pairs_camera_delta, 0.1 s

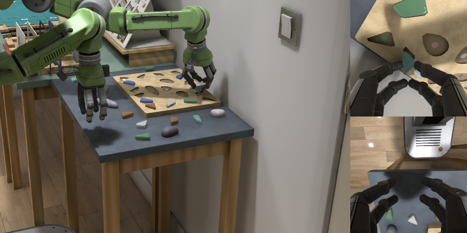R -231 -11 1637, -1 91 42, -40 -39 83, 41, tips 18 -29 146, 18 29 146, -18 28 146, -18 -28 146. L 84 -113 1939, 10 72 68, -93 -17 32, 16, tips 18 16 146, 18 -17 146, -18 -8 144, -18 7 144. Base. Camera 757, 2 -91 -42

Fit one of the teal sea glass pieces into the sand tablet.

R: position x=+0 y=+0 z=+0 rotation rx=+0.0 ry=+0.0 rz=-0.1 grip=-1 thumb thumb_x=+0 thumb_y=+0 thumb_z=+0 index index_x=+0 index_y=+0 index_z=+0 middle middle_x=+0 middle_y=+0 middle_z=+0 ring ring_x=+0 ring_y=+0 ring_z=+0 | L: position x=-1 y=+10 z=+3 rotation rx=+0.0 ry=+0.1 rz=+0.1 grip=-14 thumb thumb_x=+0 thumb_y=-2 thumb_z=+0 index index_x=+0 index_y=+2 index_z=+0 middle middle_x=+0 middle_y=+0 middle_z=+0 ring ring_x=+0 ring_y=+0 ring_z=+0 | base forward=+0 left=+0 turn_left=+0.0
